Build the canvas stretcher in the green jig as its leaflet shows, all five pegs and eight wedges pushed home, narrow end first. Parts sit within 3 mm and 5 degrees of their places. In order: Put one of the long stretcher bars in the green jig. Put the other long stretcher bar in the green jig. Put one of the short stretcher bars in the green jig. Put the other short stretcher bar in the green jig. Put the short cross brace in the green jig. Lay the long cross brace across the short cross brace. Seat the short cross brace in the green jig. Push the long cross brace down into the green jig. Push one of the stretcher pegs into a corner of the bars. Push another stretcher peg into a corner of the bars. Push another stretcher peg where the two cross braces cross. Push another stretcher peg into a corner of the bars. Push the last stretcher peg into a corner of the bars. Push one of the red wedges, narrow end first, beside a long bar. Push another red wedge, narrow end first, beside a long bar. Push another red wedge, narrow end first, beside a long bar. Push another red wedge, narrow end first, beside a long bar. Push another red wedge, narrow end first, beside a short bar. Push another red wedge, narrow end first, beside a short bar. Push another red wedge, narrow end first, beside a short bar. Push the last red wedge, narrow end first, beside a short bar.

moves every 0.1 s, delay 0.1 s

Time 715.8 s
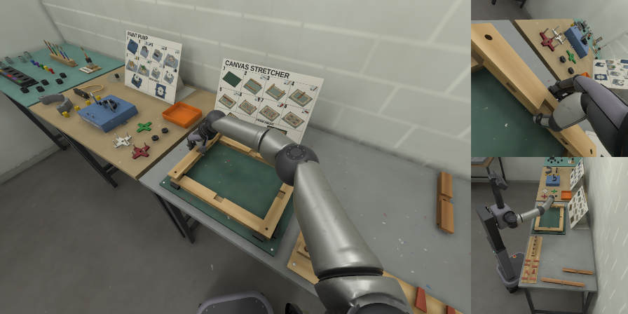C549 R461635375500600499413501550033t513516604i519562605m504562605r490562602e531577312 E492549

R500507497
R500508498500501500500
R499507498
R499505499
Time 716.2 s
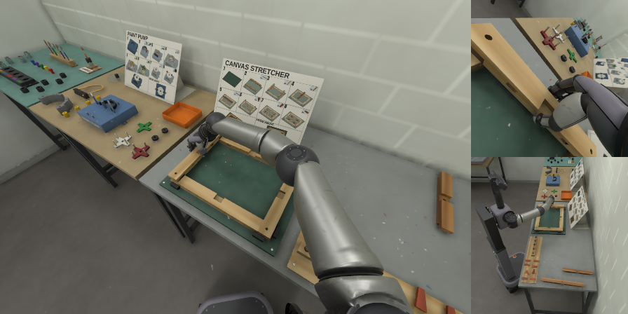C549 R462637375500600499414501551033t513516604i519562605m504562605r490562602e531578312 E492549

R499504499
R500504499
R501505498t504540483
R501506498
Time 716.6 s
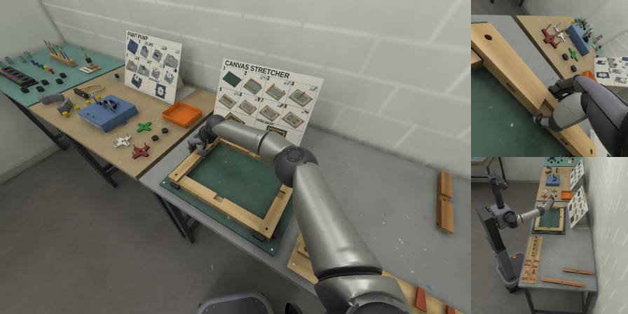C549 R461639375500600499414501551033t512516604i519562605m504562605r490562602e531579312 E492549

R500506499
R500504498
R500503498
hold
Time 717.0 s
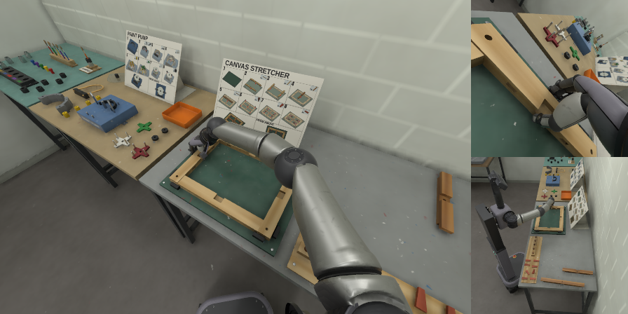C549 R462641375500600499414501551033t513516604i519562605m504562605r490562602e531579312 E492549

R500500499
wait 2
Rt501522494i499488497m500494498r500498500
Rt500501500i500499500m500499500r500499500
Rt500499500i500502500m500501500r500502500
Rt500498500i500503500m500503500r500503500
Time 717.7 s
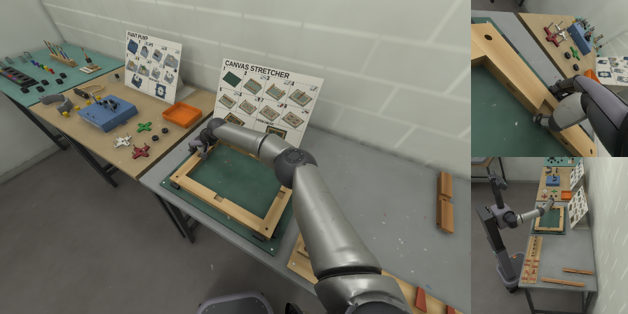C549 R462641375500600499414501551035t513515604i518562605m504563605r490563602e531580312 E492549

Rt500497499i500504500m500504500r500504500
Rt500492499i500508500m500508500r500508500
Rt500490500i500513500m500513500r500509500
Rt500494500i499513499m500514499r500506500
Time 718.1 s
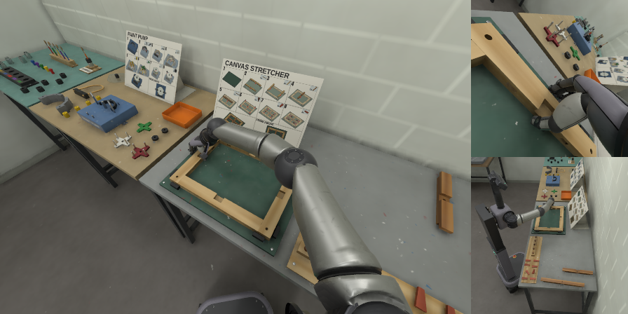C549 R462641375500600499414501551047t513509604i519568605m504568605r490569602e531580312 E492549

Rt500498500i499510499m500511499
Rt500501500i499500500m499507500
R499497499i500495500
R499491499m499501501
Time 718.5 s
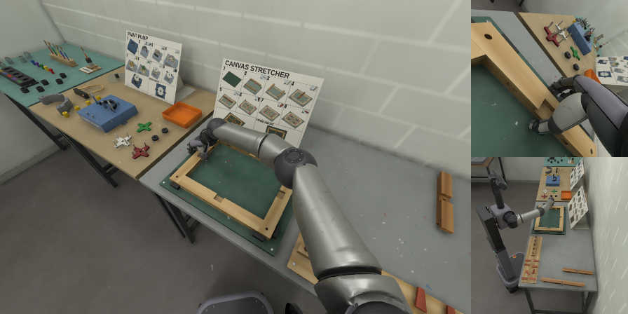C549 R462641375500600499414501551062t513505604i518578605m503581604r490573602e531580312 E492549

R500482499t500501500i500496500m500497500
R500472499m501492500
R500467499m501492500
R500468499
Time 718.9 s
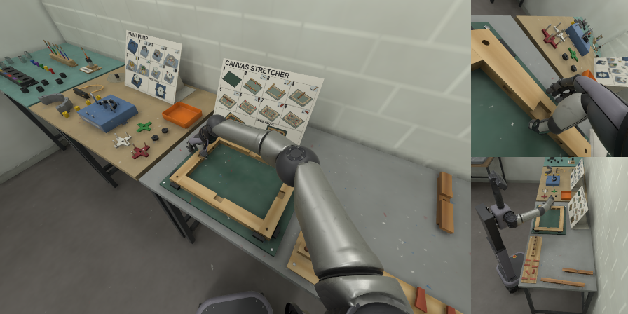C549 R462636375500600499414501551056t513506604i518573605m503577605r490573602e532575312 E492549

R499474499e504491501
Re503497500
hold
R500497499
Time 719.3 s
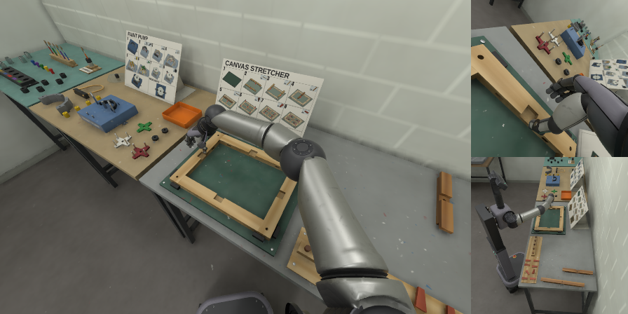C549 R462629375500600499414501551054t513506604i518572605m504573605r490573602e533573312 E492549

hold
hold
hold
B499496500
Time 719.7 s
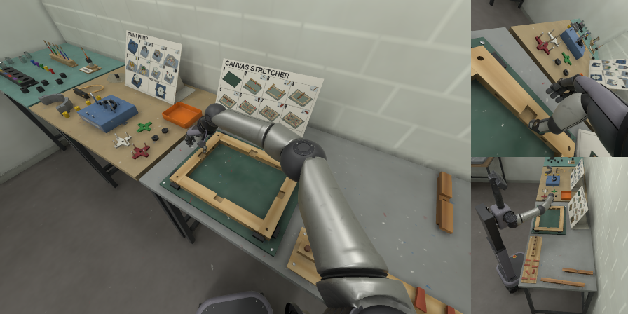C549 R462628375500600499414501551054t513506604i518572605m504573605r490573602e533573312 E492549

B496485500
B492470500
B488457501
B486450501
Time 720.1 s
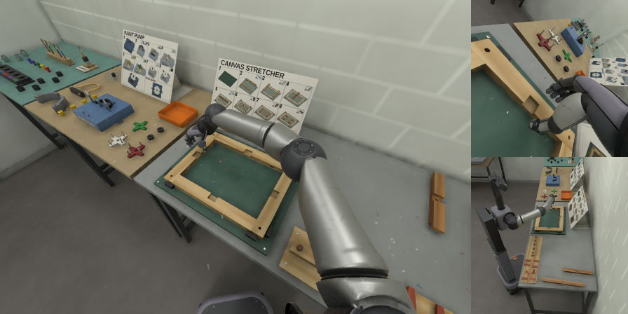C549 R462628375501600499414501551054t513506604i518572605m504573605r490573602e535573312 E492549

B486449501
B488455500
B491466500
B495482500
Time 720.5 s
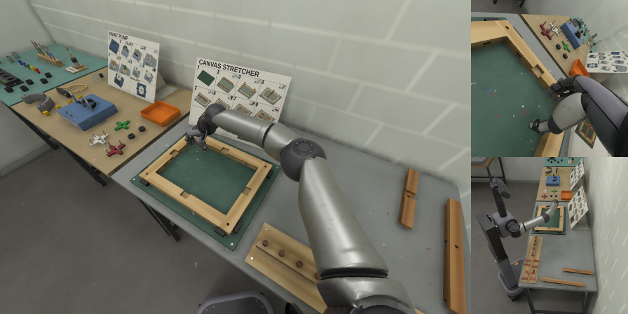C549 R461628375500600499414500551054t513506604i518572605m504573605r490573602e532573312 E492549

hold
hold
hold
hold
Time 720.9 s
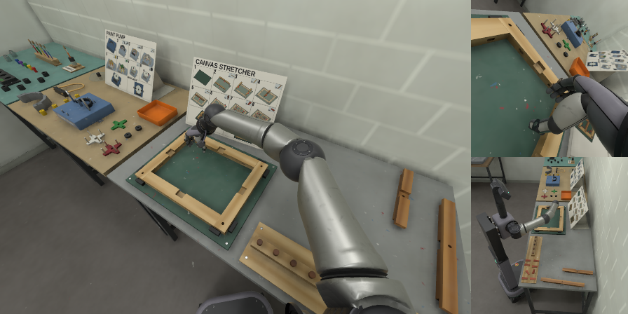C549 R462629375501600499414501551054t513506604i518572605m504573605r490573602e534573312 E492549

hold
hold
hold
R506499497500503500500t500505500i500495500m500496500r500496500
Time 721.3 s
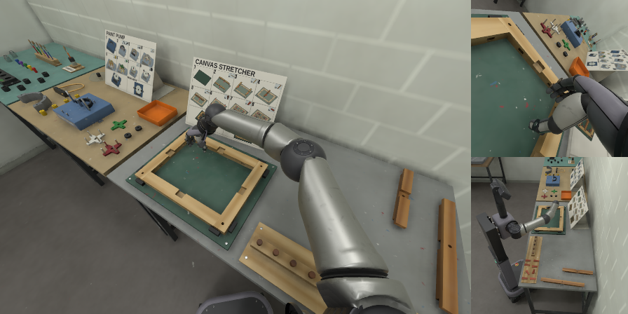C549 R462628375500600499414501551054t513506604i518572605m504573605r490573602e533573312 E492549

R515499495500508500500m500495500r500495500
R532499492500516500500t500502500i500499500m499500500
R547499488500524500500t500510500i500495500m500498500
R562499484500531500500t500501500i500499500m500500501e557464489
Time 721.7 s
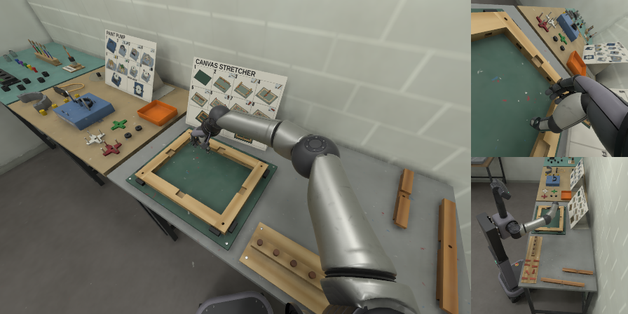C549 R470628373501600499422501563046t513511604i518568605m503570605r490568602e543568312 E492549

R573499481500536500500t500508500i500494500m500496500e560464483
R578500479500540501500t500497500i500501500m500498500e559468478
R580499478500541501500e556476475
R581499478500542501500i500503500e554484473
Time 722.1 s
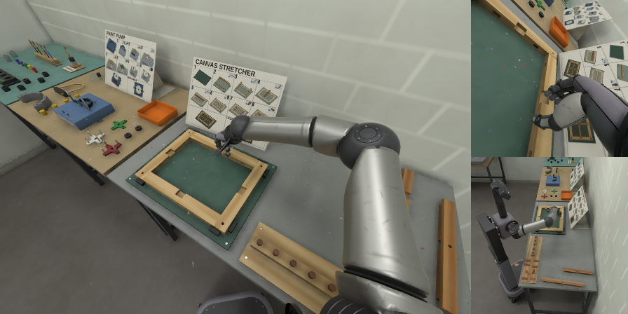C549 R490628369500600499448501586040t513514604i518565605m503568605r490568602e557559308 E492549

R581499478500542500500e551491471
R581499479500543500500e548497470
R581499480500543500500
R582499480500543500500
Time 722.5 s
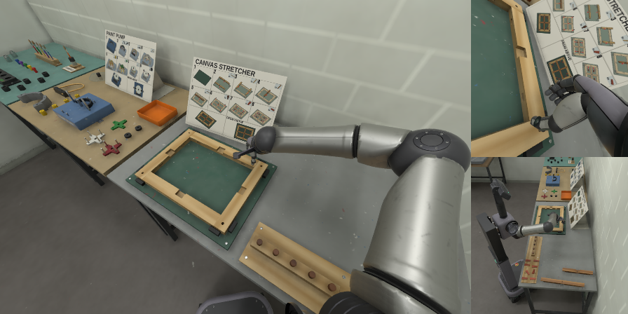C549 R519628361499600500497500600044t513511604i518568605m503568605r490568602e577555297 E492549

R582499480500542499500
R582499480500542499500
R582499480500542499500e533513467
R583499480499543499500e531517467
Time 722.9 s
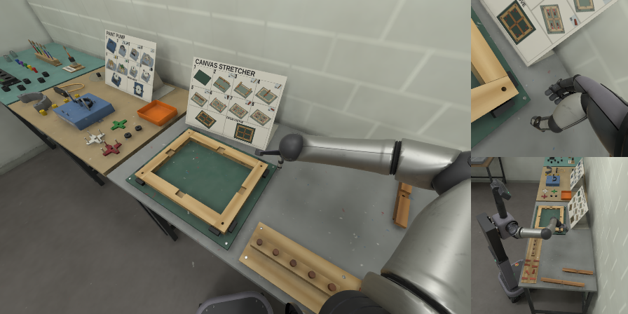C549 R545628356498600501542500591044t513511604i518568605m503568605r490568602e589557286 E492549

R583499479499543499500e528518467
R583499479499543499500
R583500479499543499500
R583500479499543499500
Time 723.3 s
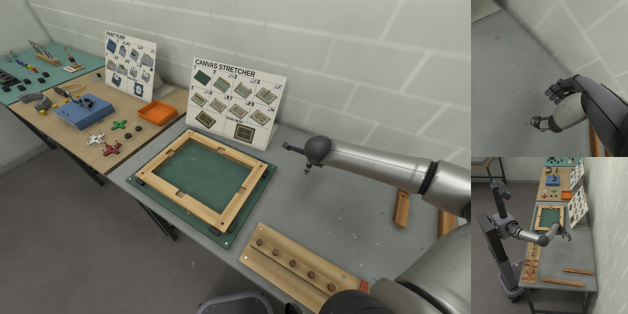C549 R571628349499600501578500563044t513511604i518568605m503568605r490568602e598563275 E492549

R583500479499543499500
R584499479499543499500
R584499479499542499500
R583499479499542499500
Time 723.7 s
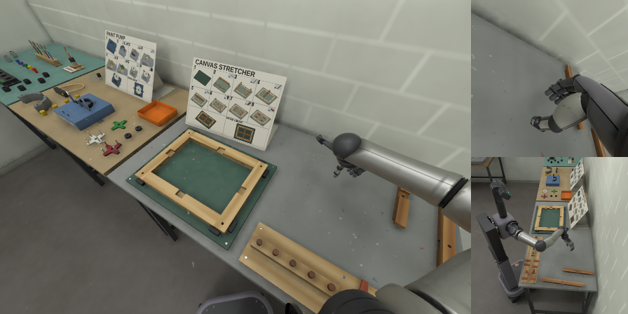C549 R598629343499600501598501521044t513511604i518568605m503568605r490568602e602568268 E492549

R583499479499543499500
R583499479499543499500
R582499480499542500500
R576498481499539500500
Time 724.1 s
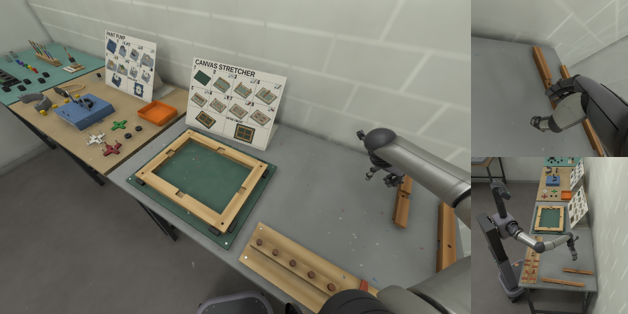C549 R621629338499600501598501481044t513511604i518568605m503568605r490568602e602569267 E492549

R568497483500535499500
R552497487500527499500
R537497491500520499500
R521497495
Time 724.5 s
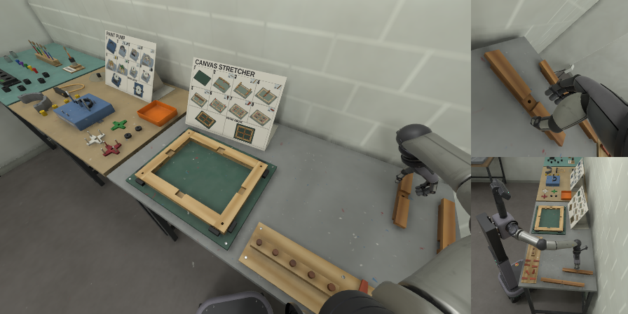C549 R643629332499600500584501445044t513511604i518568605m503568605r490568602e598567275 E492549

hold
hold
hold
hold
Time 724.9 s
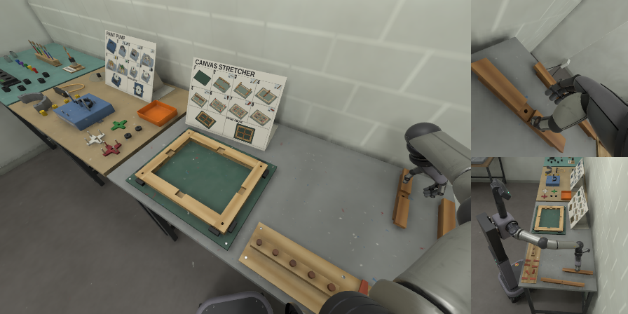C549 R646628332500600500581500441044t513511604i518568605m503568605r490568602e597567277 E492549

hold
R499509499
R500520499
R500532499500501499500e496514508
R500538499
R499536499
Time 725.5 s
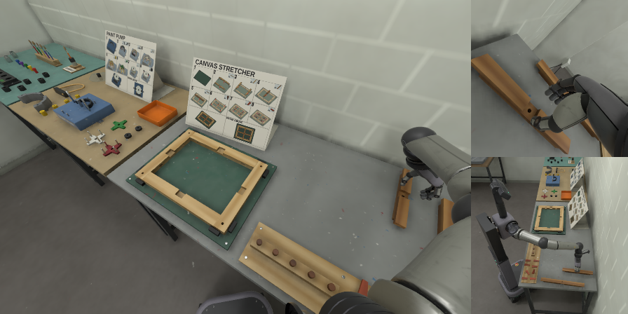C549 R646634332500600500581500441044t513511604i518568605m503568605r490568602e596568279 E492549

R499529499
R499518499
R499509499
hold
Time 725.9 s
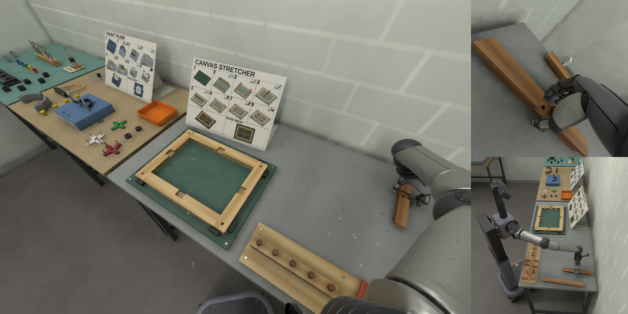C549 R646644332501600500580499441044t513511604i518568605m503568605r490568602e595573282 E492549

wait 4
Rm500501500
R498499500
hold
hold
hold
Rt500504500i500496500m500496500r499496500
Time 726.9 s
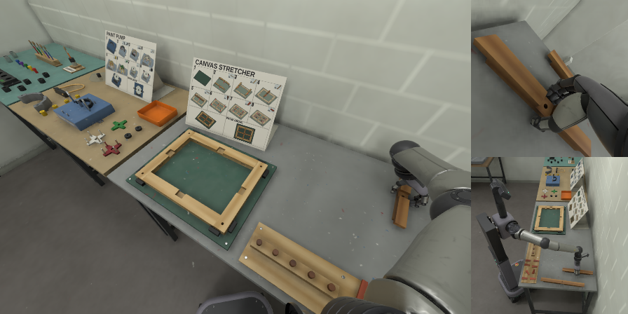C549 R646645332501600500580500441044t513511604i518568605m503568605r490568602e594573282 E492549

Rt500505500i500495500m500495500r499495500
Rr500495500
Rt500504500i500495500m500495500r500495500
Rt500504500i500495500m500495500r500495500
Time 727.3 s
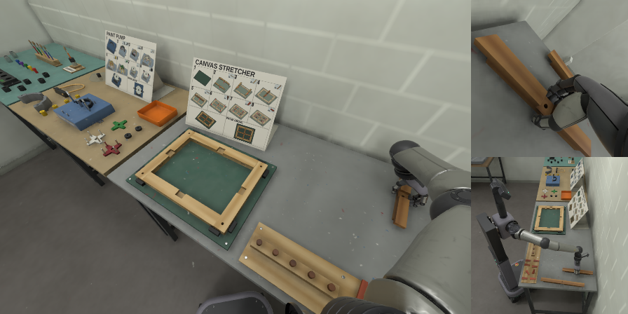C549 R646645332501600500580500441035t513515604i518562605m504563605r489563602e594573282 E492549

Rm500495500r500495500
Rt500504500i500496500m500495500r500495500
Rt500504500i500495500m500495500r500494500
Rt500499500m500495500r500494500
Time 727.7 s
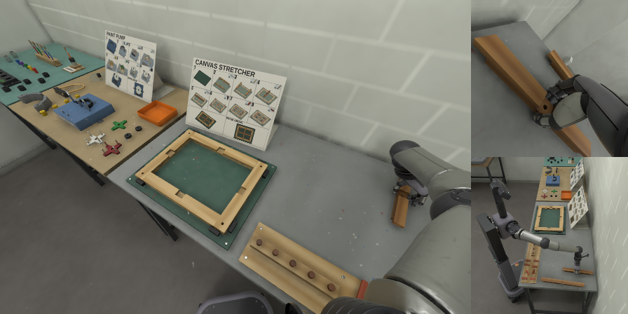C549 R646645332501600500580500441027t513517605i518558605m504558605r489557603e594573282 E492549

Rt500508498i500496499m500498499r500498499
R499496499t502525493i500489497m500495498r501496499
R499491499t504539484i499483493m500492496r501495498
R499483499t504539482i499480492m500490496
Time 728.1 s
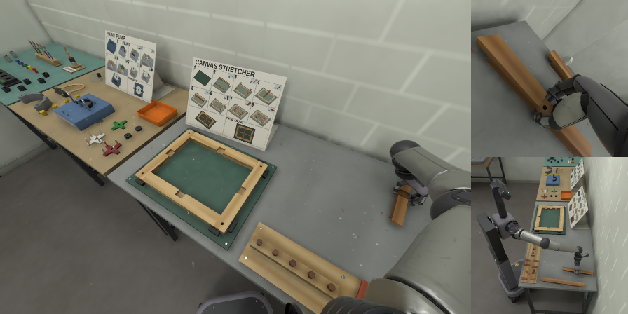C549 R646644332501600500580500441024t514520604i518557605m503556605r490555602e595573282 E492549

R499476499t503539482i499477491m500488496r500494498
R499469499m501488495
R499465499t501537482i501476490
R499467499
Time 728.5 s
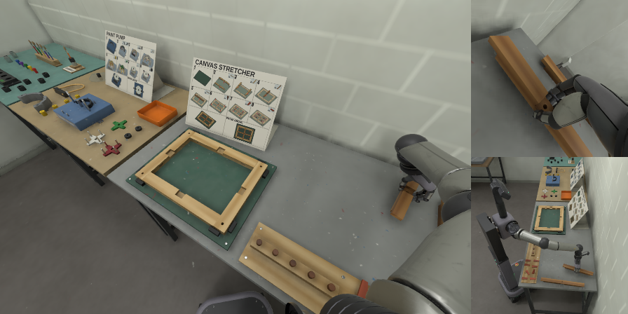C549 R646637332501600500580500441023t515521604i514557605m503556605r489554602e596570280 E492549

R499472499
R499481499
hold
hold
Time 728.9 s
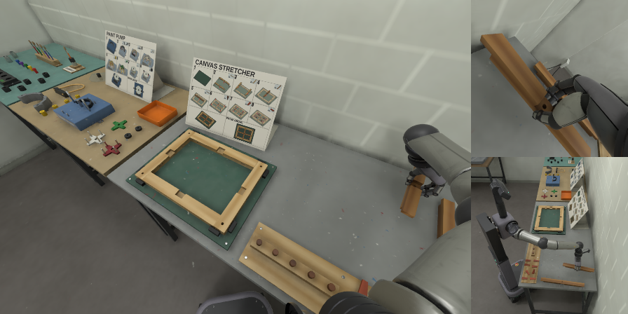C549 R646629332501600500580500441023t515520604i519556605m504556605r489555602e597567277 E492549

hold
hold
R494498500500498500500t500539481i497477491
R488498501500494500500
R476499502500488501500
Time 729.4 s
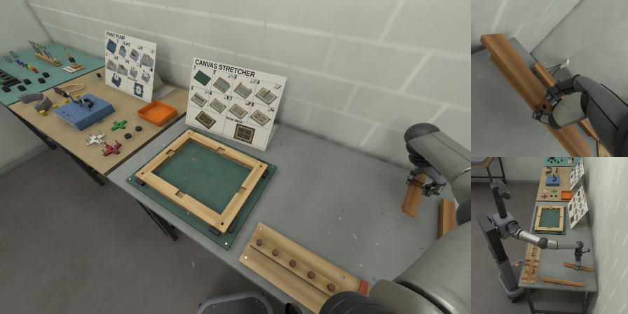C549 R645629332501600500581500441023t515520604i518557605m504556605r489554602e597567277 E492549

R463499504500481501500
R449499506500474501500
R438498508500468501500t500538482i504476491r501496499
R432498509500465501500
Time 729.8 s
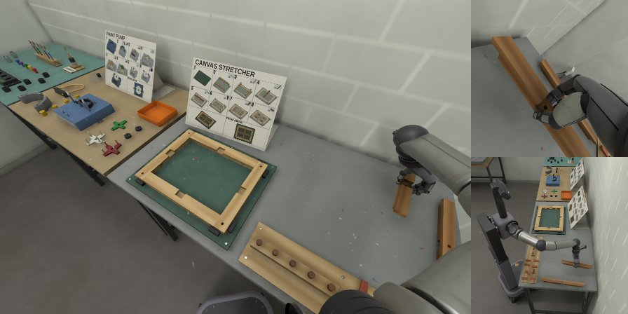C549 R633629334500600500592500460023t514521604i512557605m503556605r489553602e601568268 E492549

R429498510500463502500
R428498510500463502500
R428498510500463502500t499538482i504475490
R428499509500463502500
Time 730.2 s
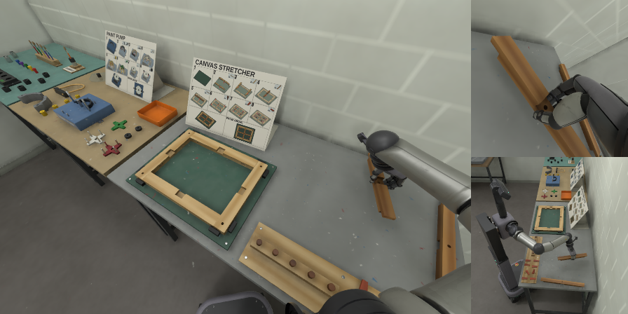C549 R612629337499600499600501499023t514520604i513557605m503556605r490553602e603571264 E492549

R428499509500463501500t499538482i501476491e499500504
R428499509499462501500t502539481i494481493m500489496e497497508
R428499510499462501500t507540482i495483494r500492497
R428499510499462501500t509539482i500480492
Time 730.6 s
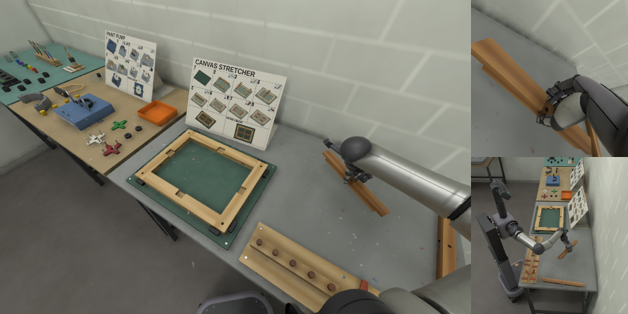C549 R592628340498600498594502534023t506519604i516555605m504556605r490557603e603570265 E492549

R428499509499463501500
R428499509499463500500t510539481
R428499509499463500500
R428500509500463500500i502478491r501495499
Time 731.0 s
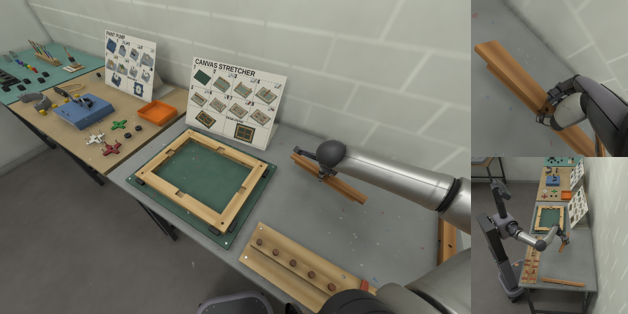C549 R570628343499600497572503569024t508519604i515556605m503556605r489556602e600565271 E492549

R428500509500463500500e480483529
R428500509501462500500e477485530
R428499509501462500500i495479491m500488495r500493498e475486530
R428499509501462500500e473488530
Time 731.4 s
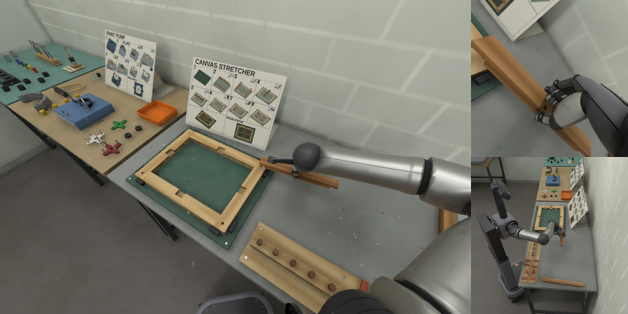C549 R545628346502600497534502594023t511520604i523555605m504556605r490557603e592558283 E492549

R428499509502463500500t507539481e471490530
R428499509502463500500
R428499509503463500500i501476490
R428499509503463501500
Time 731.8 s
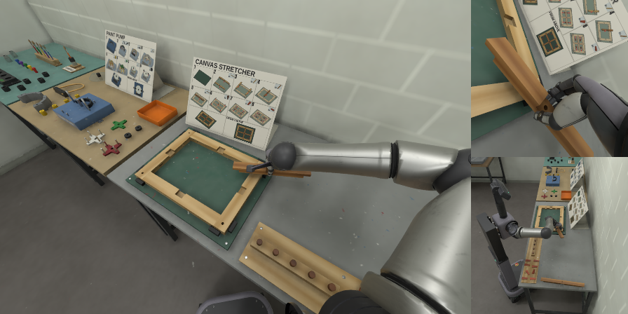C549 R525628349503600499499501600023t513520604i516557605m502556605r489554602e585555290 E492549

R429499509504463501500
R429498509504463502500i494478491
R429498510505463502500e462501523
R429498510505463503500
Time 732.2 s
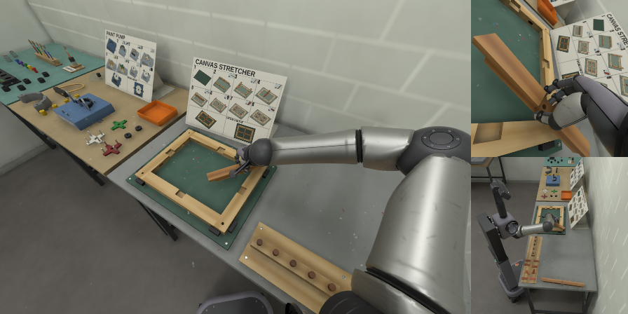C549 R500628352502600504455498589023t514520604i521556605m503556605r489555602e570553301 E492549

R430498510505463504500
R433498510505464505500
R437498509505467506500
R448500508505473505500
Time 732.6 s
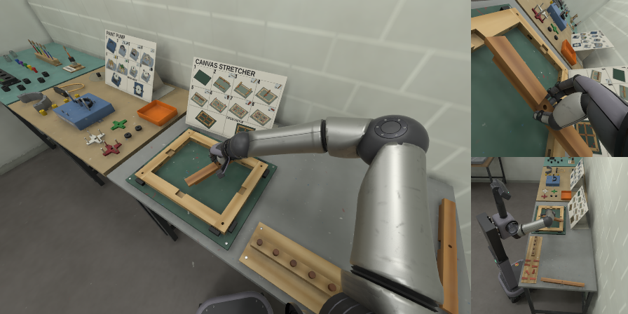C549 R479628355497600508423493564023t514520604i517557605m502555605r489554602e556553307 E492549

R461503507504481505500
R476508505503488503500
R487512502t502539482i499476491
R494511501501497501500
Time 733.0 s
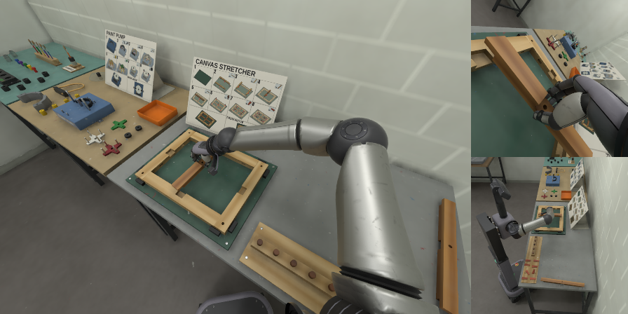C549 R467630357490599510412487546023t514520604i517557605m502555605r489554602e550559310 E492549

hold
hold
Rt500537482i504475490
hold
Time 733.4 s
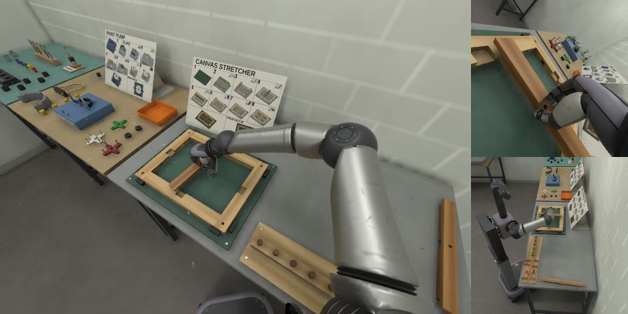C549 R466633357490599510411486544023t515521604i513557605m502555605r489553602e550561310 E492549

hold
R500503499500498502500i492479492m501489496
R501507499501496503500i490484493
R502509499t508541482i491484493
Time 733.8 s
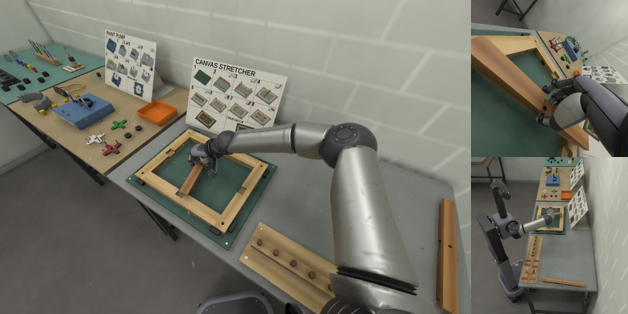C549 R466633357489599510411485543023t508518604i524553605m503556605r489557603e551563310 E492549

R502508499t509541481i495481492
R500505499
R499503498
R498502497t507540481i496479491
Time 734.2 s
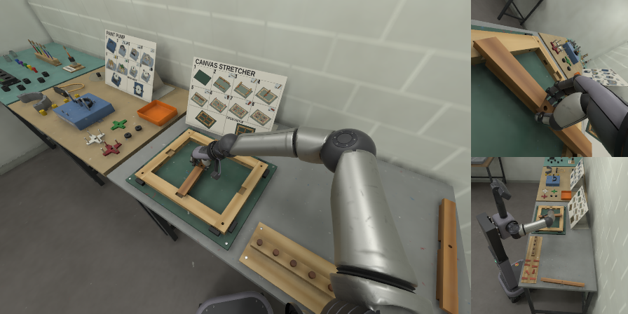C549 R466636357487599511410483541024t511519604i521555605m503556605r489556602e551565310 E492549

hold
R499501498499500501500
R499502498498500501500
R500504499498500501500
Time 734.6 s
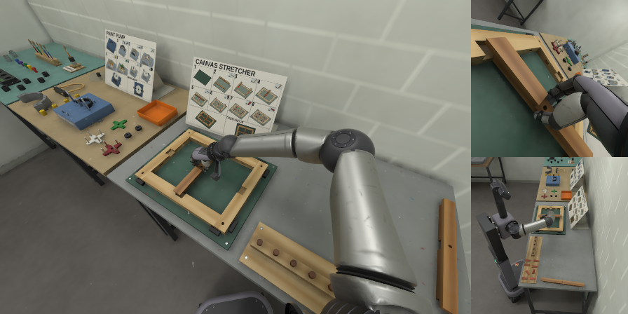C549 R466637357486599510410483541023t515520604i514556605m503555605r489553602e551566310 E492549

R499504499498499501500
R499504500
R500503499499500501500t501538481i503476490
R501502499
